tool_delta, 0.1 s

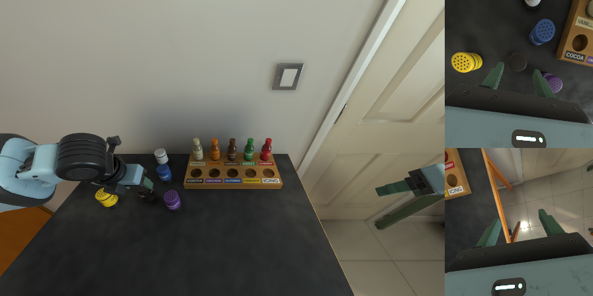R 427 313 193, -1 94 34, 100 1 0, 79. L -263 397 267, -1 94 34, 100 1 0, 61. Base. Head 0 42. Camera 1353, 0 67 74, 100 0 0

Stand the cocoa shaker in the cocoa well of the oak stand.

R500500500500500500500 L499499517500500500500 B500500500
